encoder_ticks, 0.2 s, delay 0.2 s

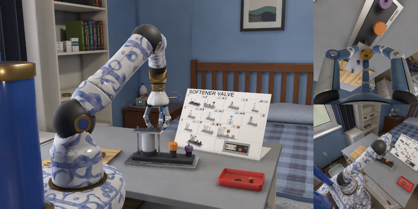R joints 28 47 45 81 -35 66 -168, 600 0 159, 0 0 -100, -98 -18 0, 40, tips 0 -28 146, 24 14 146, -24 14 146. Torso joints 563. Base. Camera -643 -573 510, 89 42 -19, 42 -91 -2
2362,2587,2565,2968,1653,2802,140,40,0,-28,146,24,14,146,-24,14,146,563,0,0,2048

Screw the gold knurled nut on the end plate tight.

2360,2588,2565,2966,1651,2805,134,35,0,-25,146,21,12,146,-21,12,146,563,0,0,2048
